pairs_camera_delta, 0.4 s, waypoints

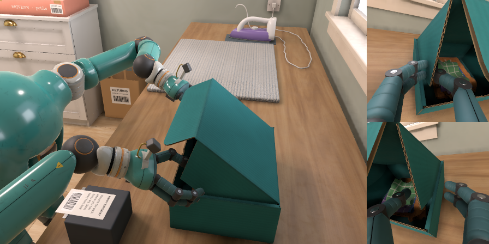R 19 122 681, 90 26 35, 9 66 -74, 62, tips 0 -40 146, 12 39 146, -12 39 147. L 73 -37 937, 81 56 -15, -39 33 -86, 0, tips 0 8 144, 12 -7 145, -12 -9 146. Base. Camera 1382, 0 -85 -53

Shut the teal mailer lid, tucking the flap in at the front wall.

R: position x=-19 y=-4 z=-10 rotation rx=-0.8 ry=-0.9 rz=+0.0 thumb thumb_x=+0 thumb_y=+0 thumb_z=+0 index index_x=+0 index_y=-1 index_z=+0 middle middle_x=+0 middle_y=+0 middle_z=+0 | L: position x=+0 y=+0 z=+0 rotation rx=-0.1 ry=+0.0 rz=+0.2 thumb thumb_x=+0 thumb_y=-12 thumb_z=-6 index index_x=+0 index_y=+3 index_z=-1 middle middle_x=+0 middle_y=+12 middle_z=-5 | base forward=+0 left=+0 turn_left=+0.0
